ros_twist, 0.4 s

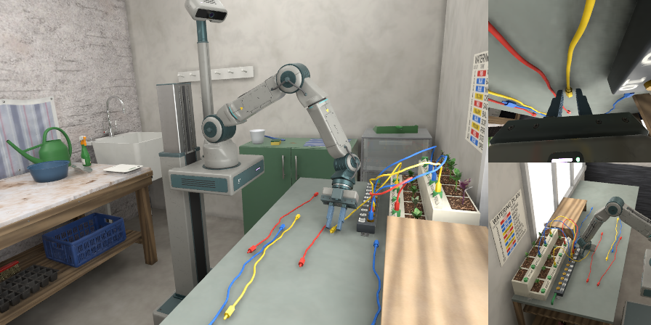R 560 -177 19, -8 -64 -77, 99 -12 0, 24. Base. Camera 718 -1151 472, -42 88 -23, 91 42 -6

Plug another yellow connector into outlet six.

twist: {linear: {x: -0.002, y: -0.001, z: -0.001}, angular: {x: 0.00, y: 0.00, z: 0.00}}
gripper: {position: 0.000}
cmd_vel: {linear: {x: 0.000, y: 0.000}, angular: {z: 0.000}}
